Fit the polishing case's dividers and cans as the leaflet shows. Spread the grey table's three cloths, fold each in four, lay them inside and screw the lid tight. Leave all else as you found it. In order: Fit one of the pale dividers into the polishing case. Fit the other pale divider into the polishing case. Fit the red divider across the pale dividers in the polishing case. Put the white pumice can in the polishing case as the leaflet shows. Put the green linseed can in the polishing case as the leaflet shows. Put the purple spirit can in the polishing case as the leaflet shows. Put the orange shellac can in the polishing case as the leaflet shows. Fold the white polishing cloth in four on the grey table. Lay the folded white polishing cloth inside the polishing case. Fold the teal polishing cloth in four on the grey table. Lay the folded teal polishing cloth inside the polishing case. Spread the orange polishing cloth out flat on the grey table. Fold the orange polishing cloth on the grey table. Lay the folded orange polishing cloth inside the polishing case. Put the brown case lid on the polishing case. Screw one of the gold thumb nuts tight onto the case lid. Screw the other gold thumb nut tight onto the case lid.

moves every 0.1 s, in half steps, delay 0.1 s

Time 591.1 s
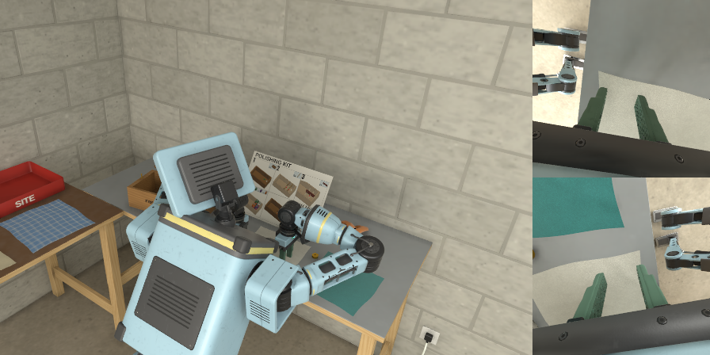C528 R534765573500600500447500415042e598720532 L485776604500600500554500584039e420717646

R492530500500498500497 L504522494
R492532502500500502497 L502514496
R492530502
R492530500 L500502500
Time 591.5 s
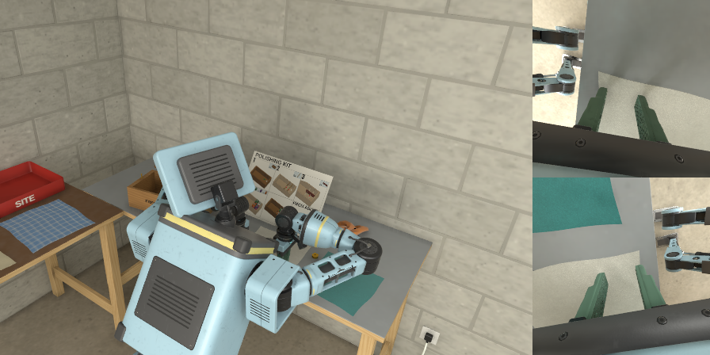C528 R532773573500600500447499415039e598724533 L486780603500600500554500584039e421719646

R492530500
R494526502
R496520502
R496514500
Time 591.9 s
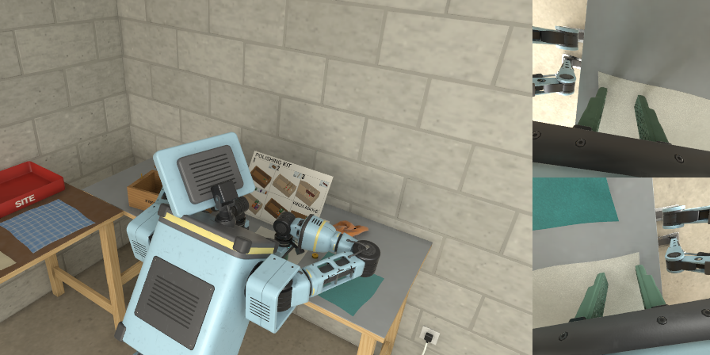C528 R530778574500600500447499415039e597727535 L486780603500600500554500584039e421719646

R498510500
hold
hold
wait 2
R500502500 L500502500502500500500
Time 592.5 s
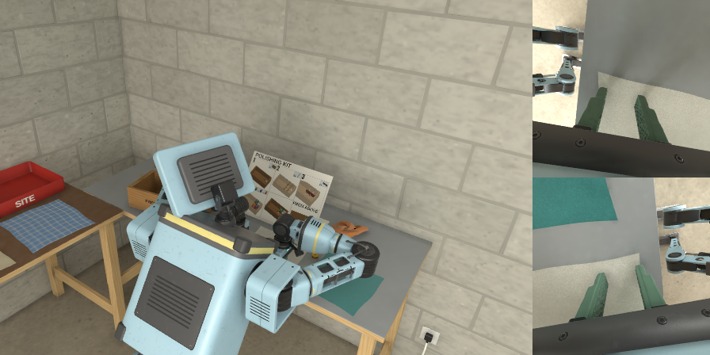C528 R530779574500600500447499415039e597728535 L486780603500600500554500584039e421719646

R500506500 L498506498
R500510500 L496510496
R498510500 L494510496502500500500
R498512500e498496502 L494510496
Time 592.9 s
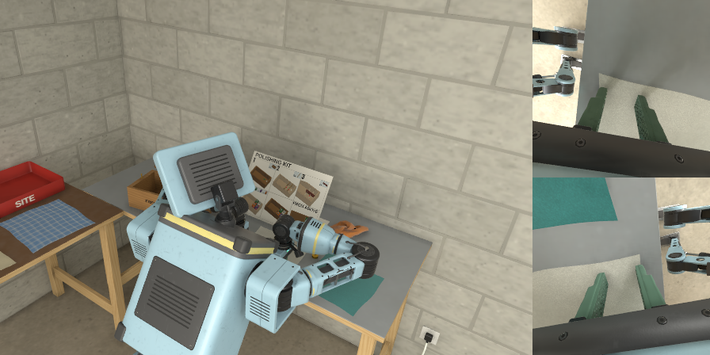C528 R530781574500600500447499415039e597729535 L485782602500600501554499584039e422720646

R500512498500502500500e498498500 L496510498
R500508500 L498510498
R500506500 L500508500
R500506500 L500506500
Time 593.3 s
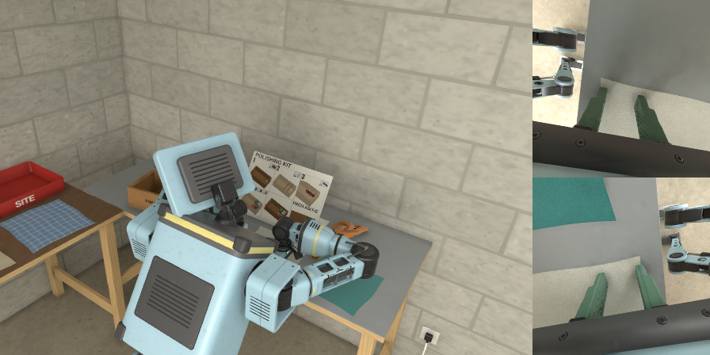C528 R530783574500600500446500416039e597729535 L484783602500600501554499584039e422720646

R500506500 L500508500
L500510500
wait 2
L500506500
R500504500500500500496 L500504500502498500496
hold
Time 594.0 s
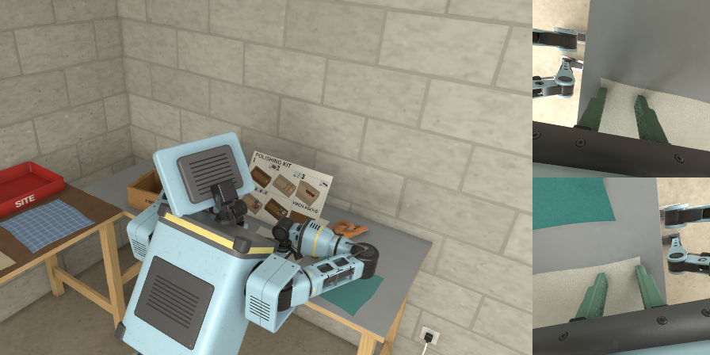C528 R530783574499600500446499416039e597730535 L484783602500600501554499584038e422720646

hold
hold
R502504500500500498494 L500504500500500498495
hold
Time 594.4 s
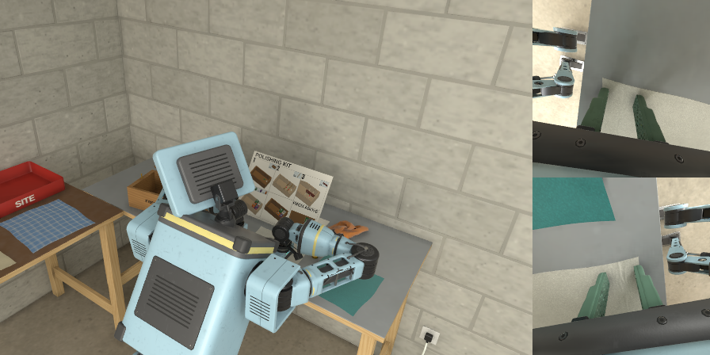C528 R530783574500600500446500416029e597729535 L484783602500600501553499585030e422720646

R500504500500500500500 L502504502
hold
hold
R500504500500500500495 L500504502502500500495
hold
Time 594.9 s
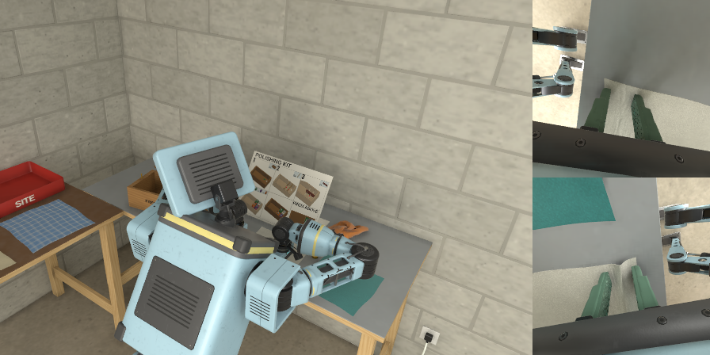C528 R530783573500600500446500416024e597730535 L484783602501600501553499585025e422720646

hold
R502504502500500500495 L500504502500500500494
hold
hold
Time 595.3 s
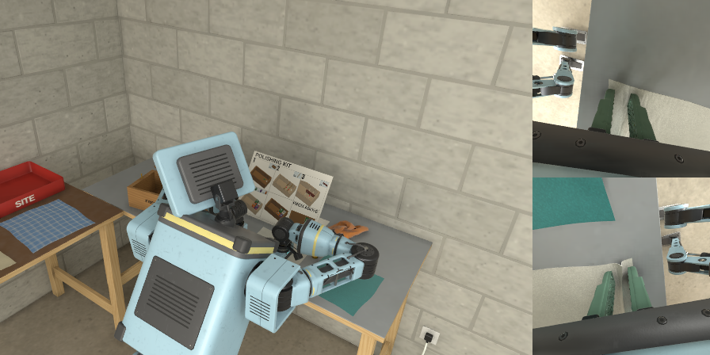C528 R530783574500600500446500416019e597730535 L484783602500600501553499585019e422720646

hold
R500504500500500500495 L500504502502500500495
hold
hold
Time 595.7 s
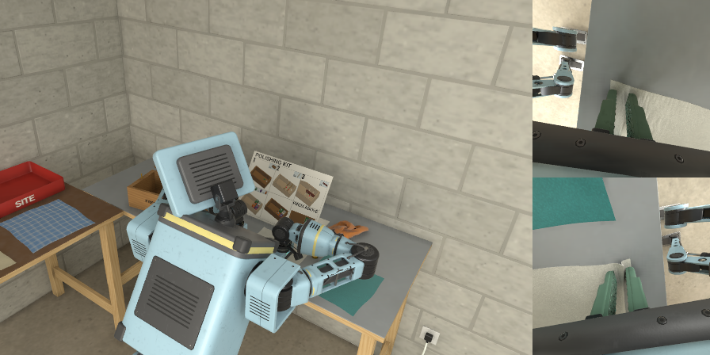C528 R530783574500600500446500416014e597730535 L484783602500600502553498585014e422720646

R500502500500500500496 L502504502500500500496
hold
hold
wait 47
R502504500500500500497 L500504500500500500497
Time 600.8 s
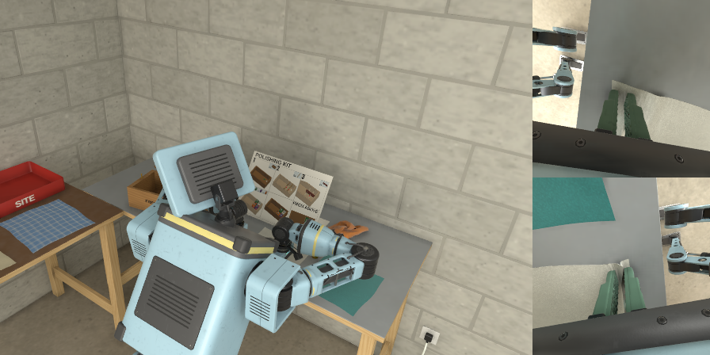C528 R530783574500600500446500416010e597730535 L484783602500600502553498585010e422720646

R502504500500500500497 L500504500500500500497
hold
hold
R500504500498500500495 L500504502500500500495
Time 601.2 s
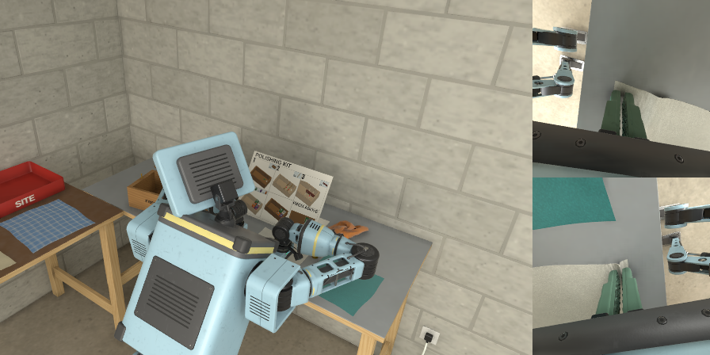C528 R530783574499600500446500416005e597730535 L484783602500600502553499585005e422720646

hold
hold
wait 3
L500496502
L500488502
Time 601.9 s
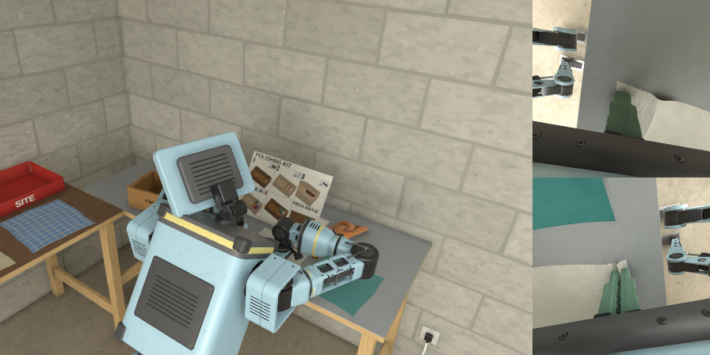C528 R530783574500600499446499416002e597730535 L484783602500600501553499585000e422720646

L502482500
L502482500498500500520
L500490500
L500496502
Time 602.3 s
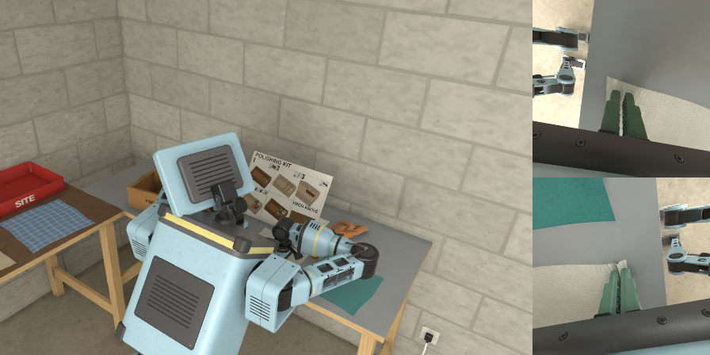C528 R530783574500600499446499416002e597730535 L484780602500600501553499585020e421719646

hold
L500500502500500500520
hold
hold
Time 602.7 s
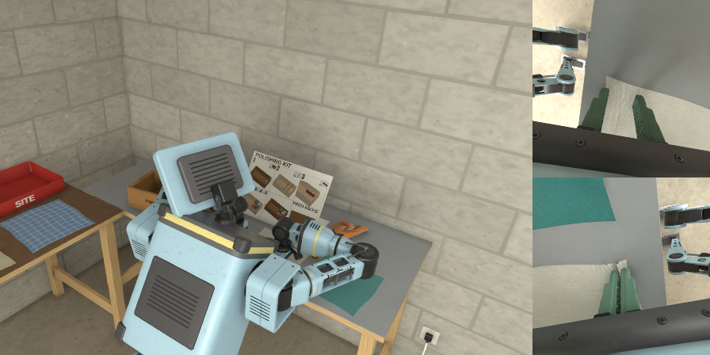C528 R530783574500600499446499416002e597730535 L484779602500600501553499585040e421719646

L502500500
L502500500500500500510
hold
hold
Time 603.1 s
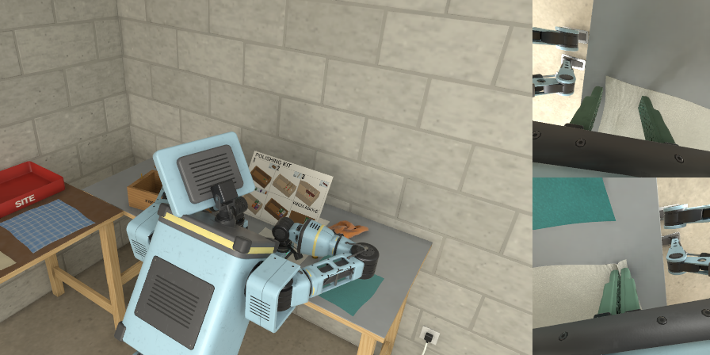C528 R530783574500600499446499416002e597730535 L485779602500600501553499585050e421719646

L500500502
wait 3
L502502500
L504506502500500500497
L506508504
L506510504
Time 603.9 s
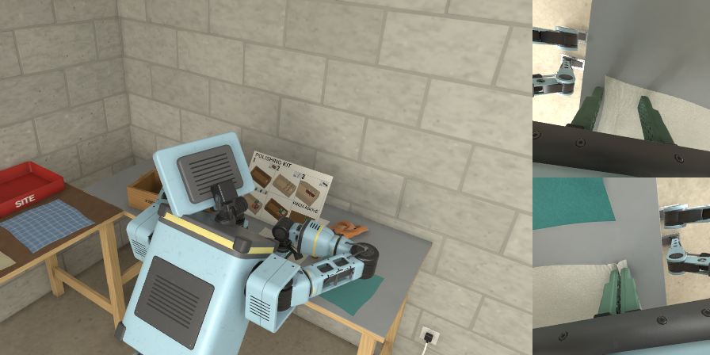C528 R530783574500600499446499416002e597730535 L485780603500600501553499585047e421719646

L506510504
L504510504500500502500e506496500
L502508504
L502506502
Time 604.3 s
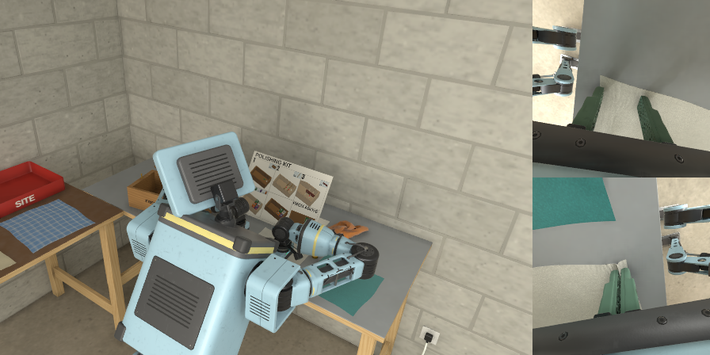C528 R530783574500600499446499416002e597730535 L486782603499600501554500584047e422719646

L502506500
L500508500
L500506500
L500506500
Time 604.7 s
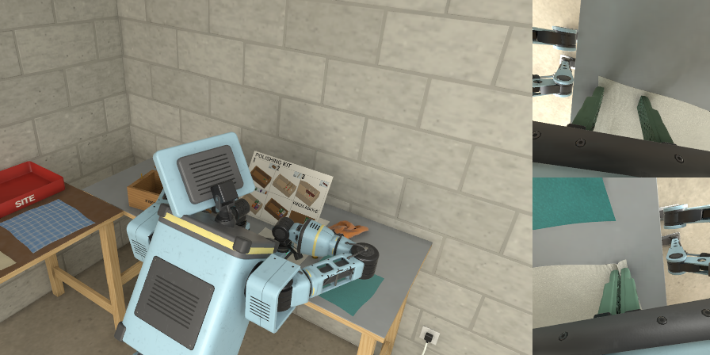C528 R530783574500600499446499416002e597730535 L486783604500600501553500585047e423720646

R500504500500500500500
hold
hold
L500506500500500500495
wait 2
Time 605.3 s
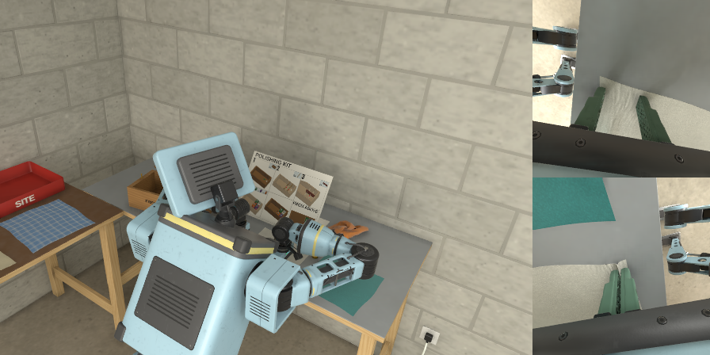C528 R530783574500600500446500416002e597730535 L486783603499600500554500584042e423720646

hold
L500506502500500500495
hold
hold
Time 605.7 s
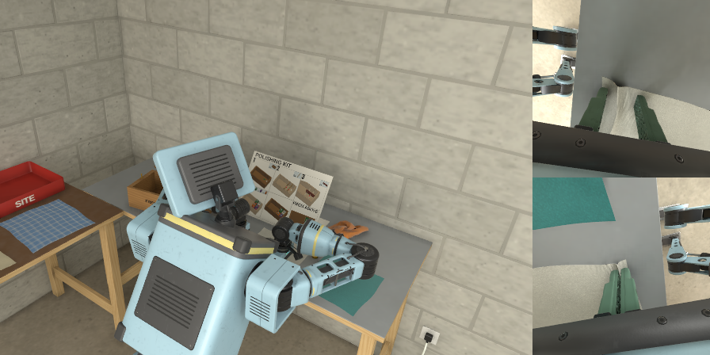C528 R530783574500600500446500416002e597730535 L486783603500600500554500584037e423720646

hold
L500506502502500500495
hold
L498506500500500500500
hold
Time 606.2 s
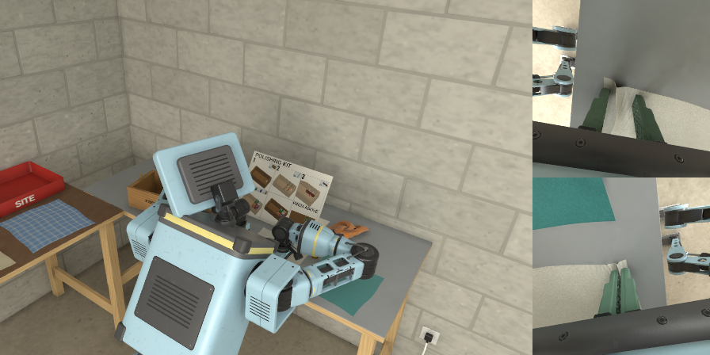C528 R530783574500600500446500416002e597730535 L486783603500600500554500584032e423720646

L500506502500500500495
hold
hold
hold
L498506500500500500496
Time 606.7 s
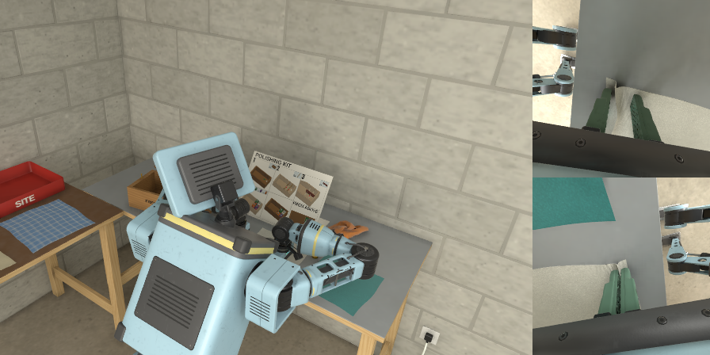C528 R530783574500600500446500416002e597730535 L486783603500600500554500584028e422720646

hold
hold
L500506502
L500506502502500500495
hold
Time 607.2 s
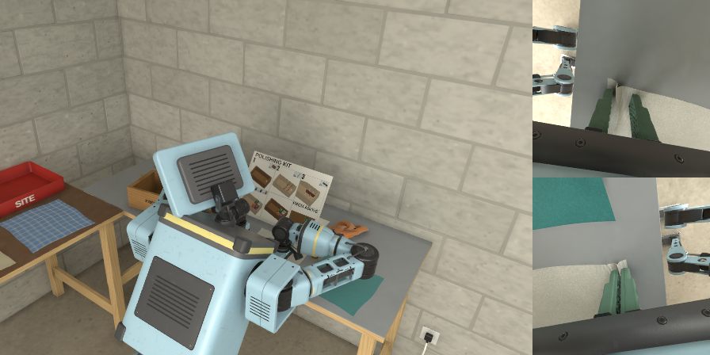C528 R530783574500600500446500416002e597730535 L486783604500600500554500584019e422720646

hold
hold
L498506500500500500495
hold
hold
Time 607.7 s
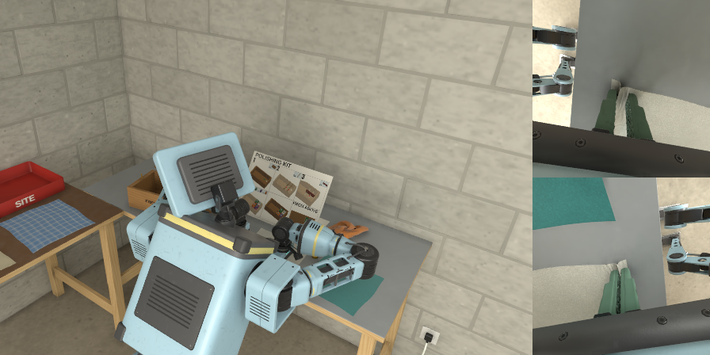C528 R530783574500600500446499416002e597730535 L486783603500600501554499584014e422720646

hold
L500506502500500502495
hold
hold
hold
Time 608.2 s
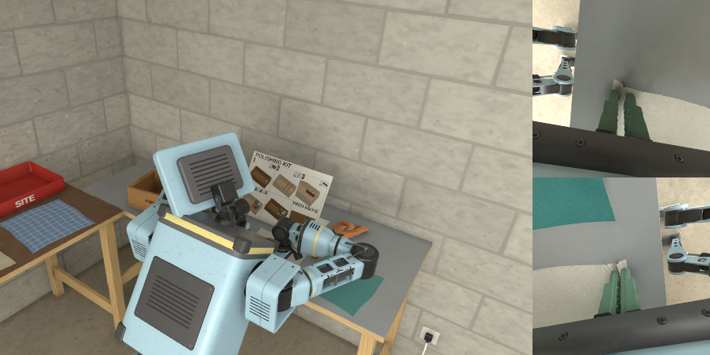C528 R530783574500600500446500416002e597730535 L486783604500600501554500584010e423720646

L498506500500500500497
hold
hold
hold
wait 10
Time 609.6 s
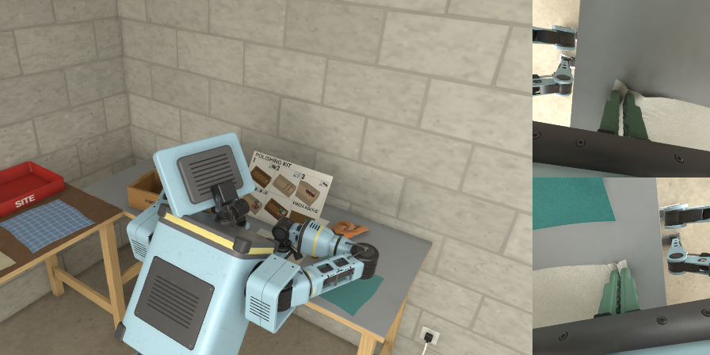C528 R530783574500600500446500416002e597730535 L486783603500600501554499584007e422720646

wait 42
R502498502 L500502502
R502494504 L502496504
R504486508 L504488508
R508476510 L506478510
R510470514 L510470512500500500495
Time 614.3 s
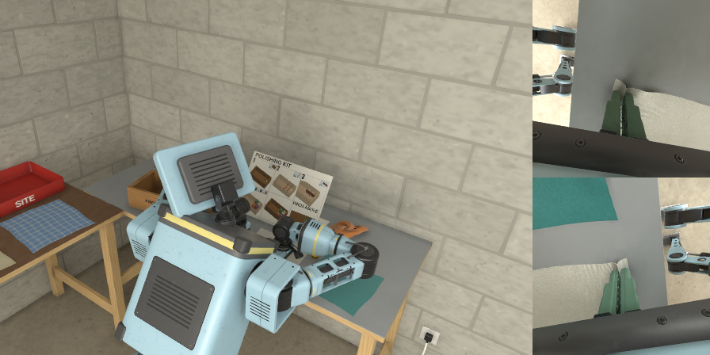C528 R531780575500600499446499416002e597728535 L487780605500600501554499584003e422719646

R512468516 L512468514
R514468518 L512468516
R513468520 L512466518
R513468520 L514468518
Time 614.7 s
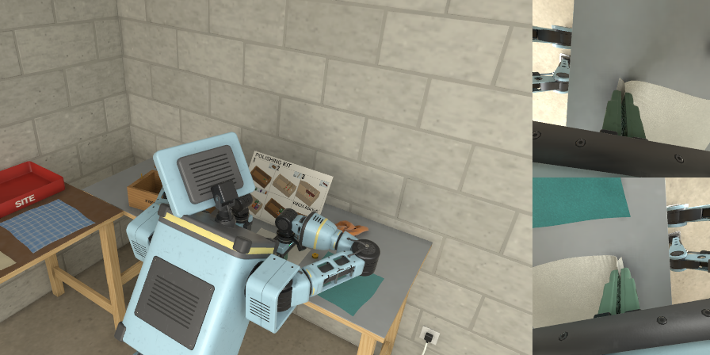C528 R533774578500600499446499416002e597725535 L490774608500600501554499584003e422715645

R515468520 L513468520
R515470522 L513470520
R515472522 L515472520
R517472522 L515474520e504482496
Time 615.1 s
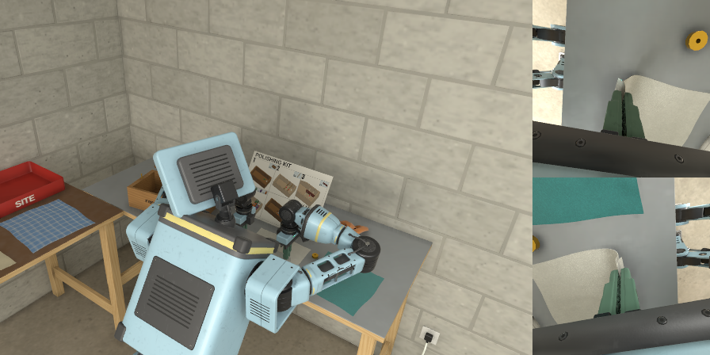C528 R537767583499600499446499416002e597722535 L493767612500600501554499584002e423713645

R517474524 L515474522
R517480524 L517478524
R519488527 L517486524
R521496529e496494506 L517496524
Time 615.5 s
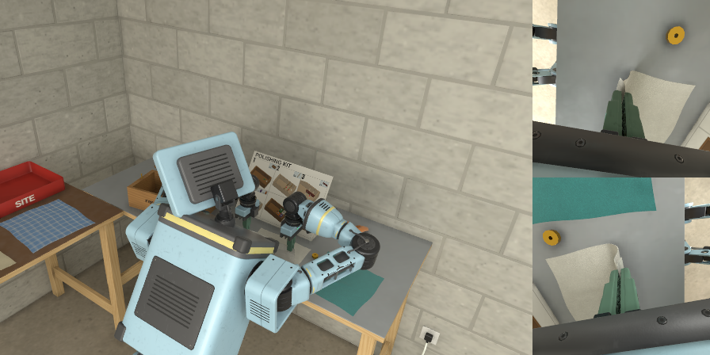C528 R541762589499600499446499416002e596720536 L497761618500600501554499584002e424710644

R521504529e496494504 L517506526
R519512527e496502506 L517514526
R519518527 L519520525
R519524527 L517524522
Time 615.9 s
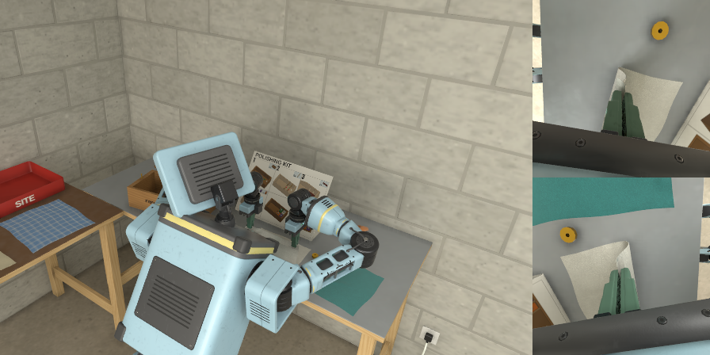C528 R545763595499600499446499416002e595720537 L500763623500600501554499584002e427713644

R517528524 L515526522
R515530522 L515530522
R515530522 L513532520
R515530520 L513530520500500500500
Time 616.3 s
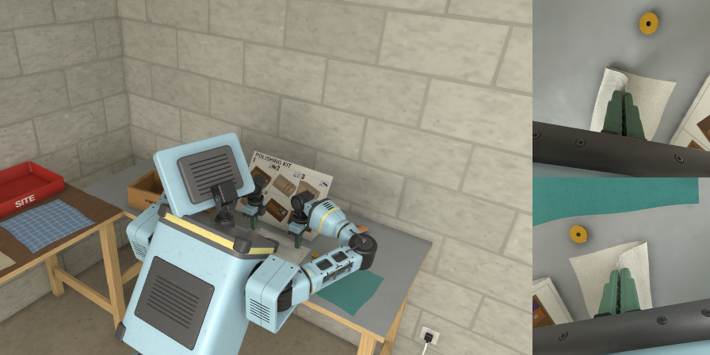C528 R549769600499600499446499416002e595724539 L504769628500600501554499584002e429716645

R515530520 L514530518e512512500
R514530518 L514530516e510508502
R514530518 L512530516
R512524514 L510524514
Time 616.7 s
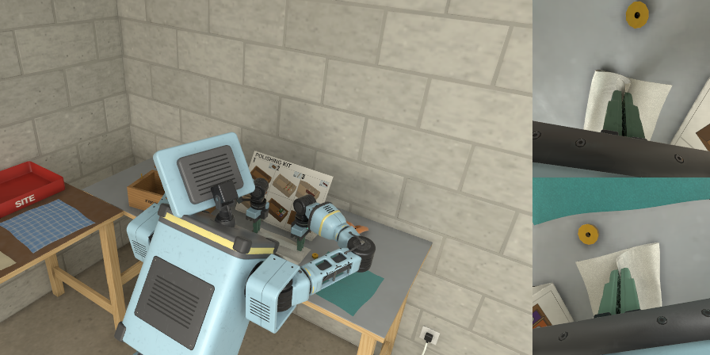C528 R552776605499600499446499416002e594727540 L507776632500600501554500584002e431719645

R508518510 L506518510
R504510506 L504510504
L502506502
hold
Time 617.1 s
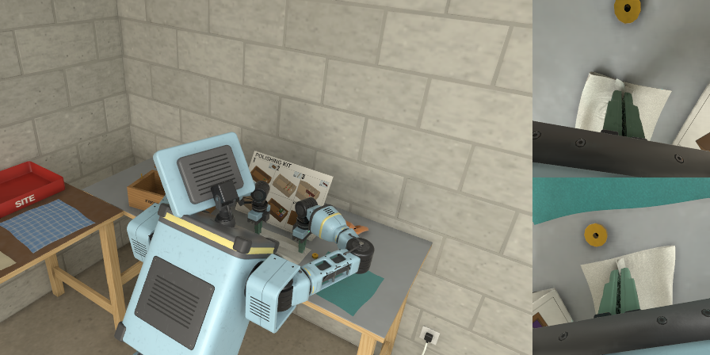C528 R554779607499600500446499416002e594729541 L508779634500600501554499584002e432721645

R500500500
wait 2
L498500498
L496500494
R498502500 L492500490
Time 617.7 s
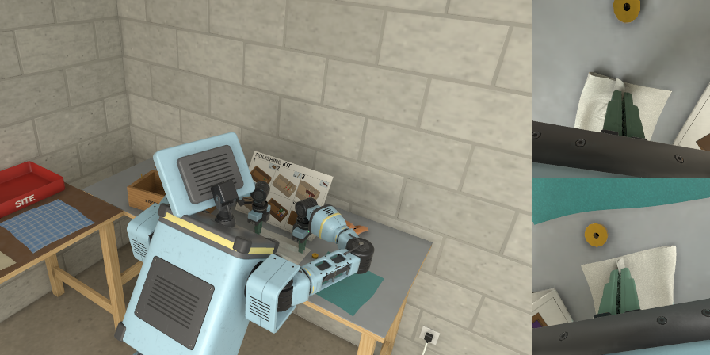C528 R554779607500600500446499416002e594729541 L508780634500600501554499584002e432721645

R500502500500500500510 L492500488500500500510
R502502502 L496500496
R506502506500500500519 L502500504500500500519
R506500510 L506502508
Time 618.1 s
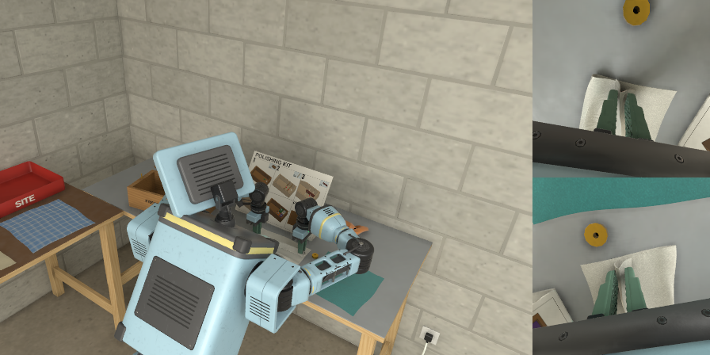C528 R554780607499600500446499416024e594729541 L507780632500600501554499584025e431721645

R506500512500500500513 L508502510498500500513
R508500512 L508500512
R508500512500500498512 L508500512500500500512
R508498510 L508500512
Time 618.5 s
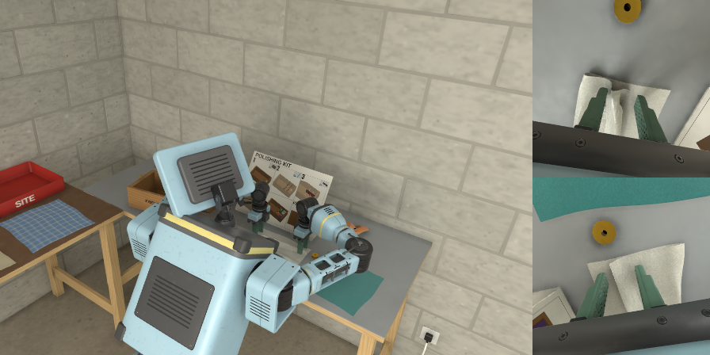C528 R555780610500600500446499416044e593729542 L509780635500600500553500585044e432722645

R508498510500500500500 L506498512
R508492510 L506492512
R508486510 L506486514
R506482508 L506480514
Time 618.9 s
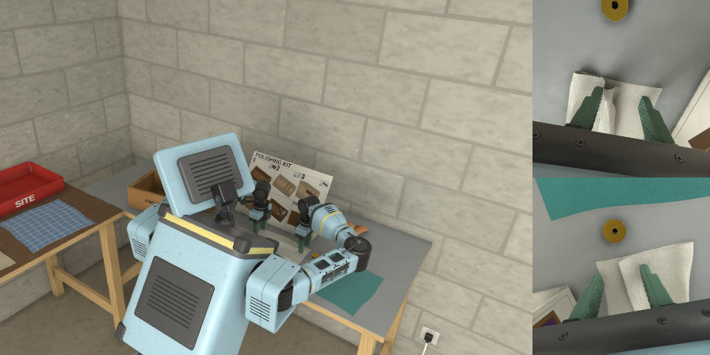C528 R557779612500600499446499416049e592728543 L510779637500600500554500584050e433721645

R506478504500500500503 L504476512500500500503
R504468496 L498468506
R500460488e504474492 L490462500e490474500
R498456484 L484456496
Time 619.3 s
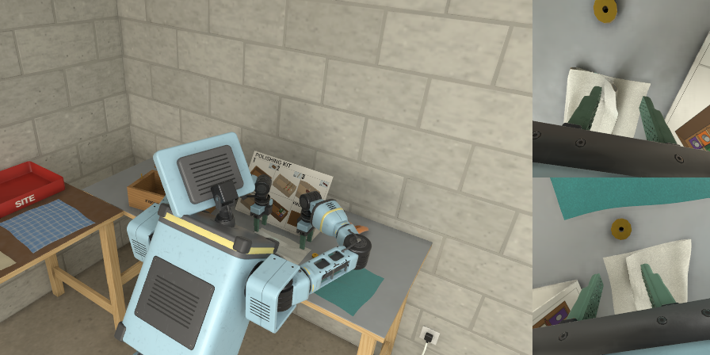C528 R558773612500600499446499416052e592725543 L510773639500600500554500584053e433717644

R498456482 L482456496
R498470488 L486468496
R500484494 L494484498
R500494496 L498494500
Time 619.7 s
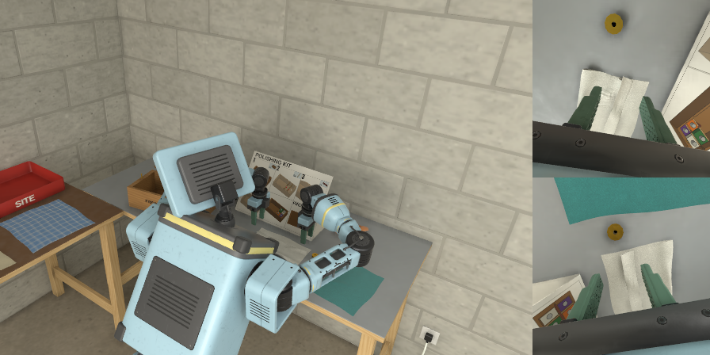C528 R558765609500600500446500416052e593721541 L507765638500600501554500584053e430714644

R500498498
hold
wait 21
L502506502
L502514504500500500496
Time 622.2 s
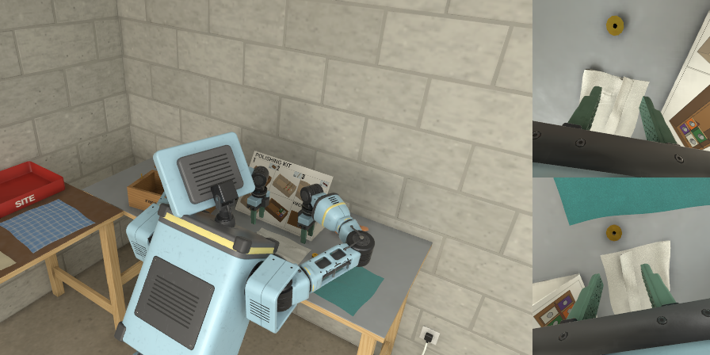C528 R558764609500600499446499416052e593721541 L507764638500600500554500584053e430714644

L502522508
L504526510
L504530510
L504530510500500500496
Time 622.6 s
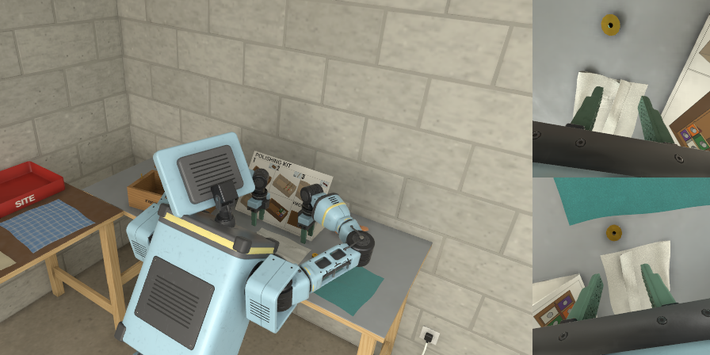C528 R558764609500600499446499416052e593721541 L508769640500600500554500584049e431717645

L504530510
L504528508
L502524506e504502500
L502520502e500502500
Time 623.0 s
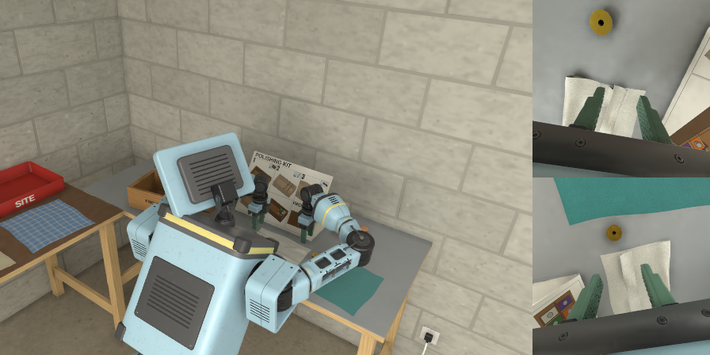C528 R558764609500600499446499416052e593721541 L508777642500600500554500584045e431720645

L500516500
L500516500
L500516500
L500516500
